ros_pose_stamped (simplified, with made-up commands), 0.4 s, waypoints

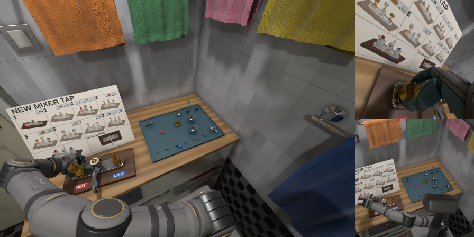R 445 370 71, 0 0 -100, 78 -63 0, 35, tips 12 15 105, 20 63 106, 5 62 106. Base. Camera 13 123 623, 65 -32 -69, -45 -90 0
pose: {position: {x: 0.4450, y: 0.3703, z: 0.0708}, orientation: {x: -0.903, y: -0.430, z: 0.000, w: 0.002}}
gripper: {position: 0.0354}
thumb: {thumb_x: 0.0118, thumb_y: 0.0145, thumb_z: 0.1047}
index: {index_x: 0.0203, index_y: 0.0629, index_z: 0.1056}
middle: {middle_x: 0.0050, middle_y: 0.0623, middle_z: 0.1056}
base: {forward: 0.0000, left: 0.0000, turn_left: 0.000}

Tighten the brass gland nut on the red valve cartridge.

pose: {position: {x: 0.4440, y: 0.3702, z: 0.0696}, orientation: {x: -0.610, y: -0.793, z: 0.001, w: 0.002}}
gripper: {position: 0.0424}
thumb: {thumb_x: 0.0119, thumb_y: 0.0117, thumb_z: 0.1046}
index: {index_x: 0.0202, index_y: 0.0658, index_z: 0.1056}
middle: {middle_x: 0.0050, middle_y: 0.0655, middle_z: 0.1056}
base: {forward: 0.0001, left: -0.0002, turn_left: 0.000}
